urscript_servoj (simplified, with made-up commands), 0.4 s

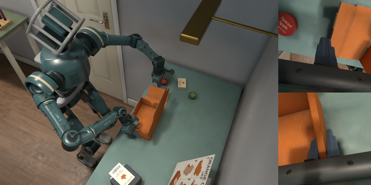R joints 73 28 -97 101 40 -70 81, 520 -69 825, 53 4 -85, 7 -100 -1, 9. L joints 53 51 -51 98 66 -97 41, 484 295 876, 7 0 -100, 6 -100 0, 0. Torso joints 377. Base. Camera 867 -659 2061, -31 55 -78, 89 46 -3
right: servoj([1.2688, 0.4867, -1.6865, 1.7574, 0.6983, -1.2284, 1.4056])
right: rq_move(233)
left: servoj([0.9191, 0.8874, -0.8962, 1.7086, 1.1509, -1.6972, 0.7069])
left: rq_move(255)
set_torso([0.377])
set_base([0.000, 0.000, 0.0000])

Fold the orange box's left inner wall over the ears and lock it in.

right: servoj([1.2489, 0.4850, -1.7008, 1.7474, 0.6648, -1.2080, 1.4198])
right: rq_move(236)
left: servoj([0.8377, 0.9571, -0.8619, 1.6598, 1.1927, -1.5808, 0.5997])
left: rq_move(254)
set_torso([0.376])
set_base([0.000, 0.000, 0.0003])
